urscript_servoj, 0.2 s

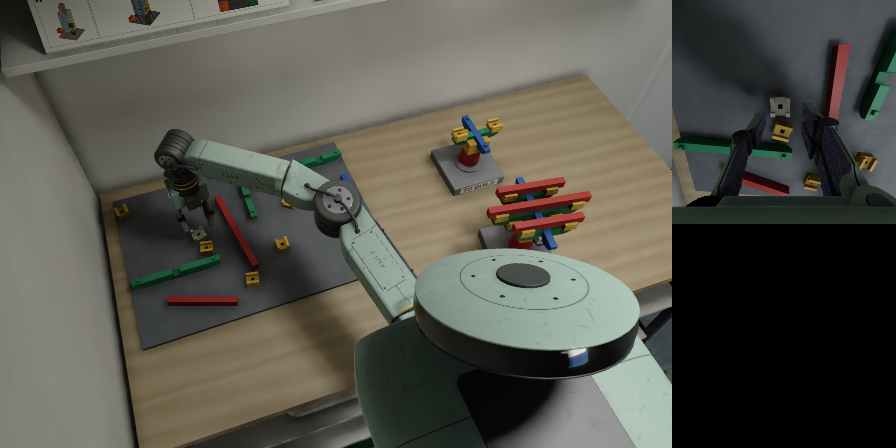R joints -6 101 -95 50 -78 93 47, 807 345 79, 0 0 -100, 14 -99 0, 46. Torso joints 612. Base. Camera -95 323 1250, 54 -20 -81, -33 -94 1
servoj([-0.1016, 1.7673, -1.6658, 0.8658, -1.3605, 1.6312, 0.8254])
rq_move(157)
set_torso([0.612])
set_base([0.000, 0.000, 0.0000])

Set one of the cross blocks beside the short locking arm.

servoj([-0.1125, 1.7535, -1.6726, 0.8611, -1.3700, 1.6120, 0.8294])
